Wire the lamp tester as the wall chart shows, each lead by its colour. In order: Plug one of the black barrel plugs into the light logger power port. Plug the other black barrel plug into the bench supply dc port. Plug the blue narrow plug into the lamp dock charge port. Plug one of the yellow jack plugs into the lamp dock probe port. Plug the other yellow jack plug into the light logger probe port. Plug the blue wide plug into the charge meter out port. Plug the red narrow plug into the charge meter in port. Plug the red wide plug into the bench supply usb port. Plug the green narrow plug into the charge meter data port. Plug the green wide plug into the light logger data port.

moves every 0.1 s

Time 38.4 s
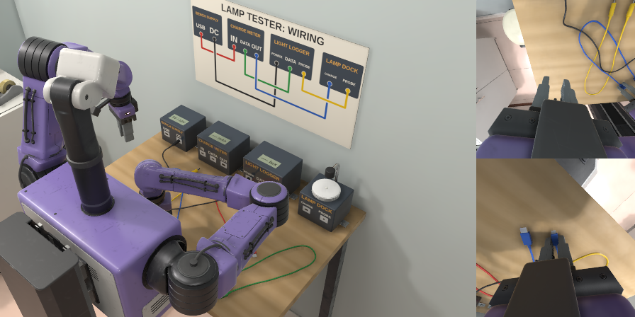C541 R443780486500600500401500488013e519717450 L416745553500600500553500415025e396641488

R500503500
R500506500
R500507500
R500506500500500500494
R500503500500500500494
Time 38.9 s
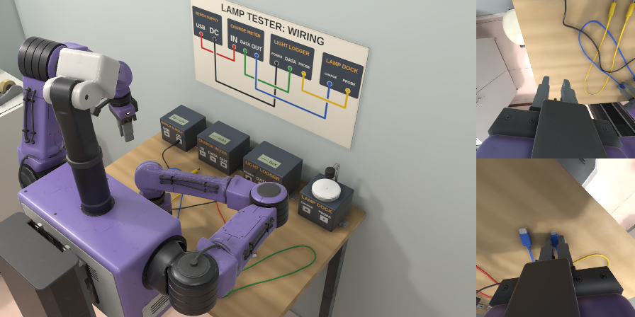C541 R443781486500600500401500488012e518718450 L416745552500600500553500415025e396641488

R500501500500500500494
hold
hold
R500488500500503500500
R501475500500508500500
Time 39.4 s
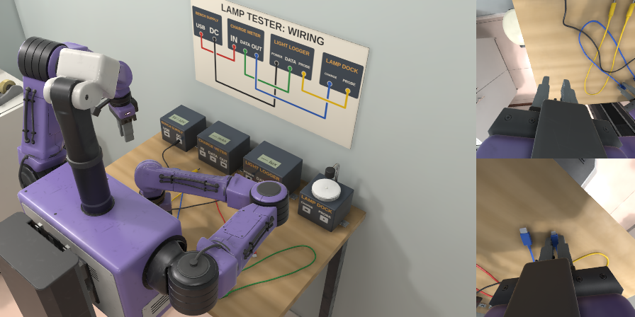C541 R443779486499600500400499490012e519717450 L416745553500600500553500415025e396641488

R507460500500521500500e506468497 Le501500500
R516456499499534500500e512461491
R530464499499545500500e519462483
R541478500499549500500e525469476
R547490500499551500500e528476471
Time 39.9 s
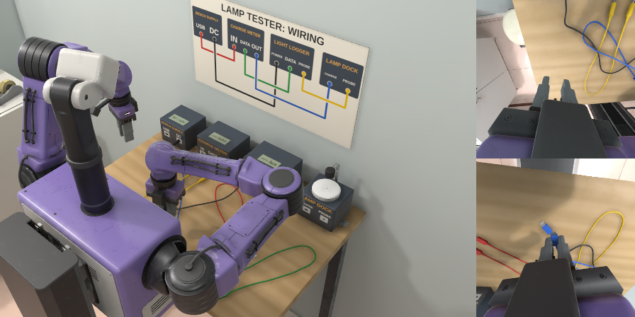C541 R454764485499600500413499549012e525701444 L416745553500600500553500415025e396641488

R547497500499551500500e525480471
R545500500499551500500e521482472
R543500500499551500500e519484472
R542500500499551500500e516485473
R541500500499551500500e514486474
